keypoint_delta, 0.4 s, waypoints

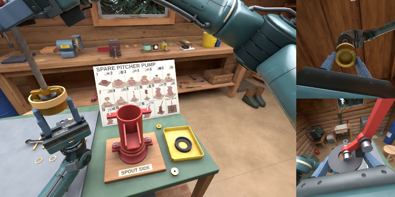R -229 23 253, -87 41 -27, -31 -4 95, 91. L -229 205 261, 0 -100 0, 77 0 64, 58. Base. Head -11 34. Camera 508, 0 57 82, 100 0 0

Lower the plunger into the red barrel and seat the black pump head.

R502497499496500510502498492 L500499499534500528467500472 B500500500 E500500
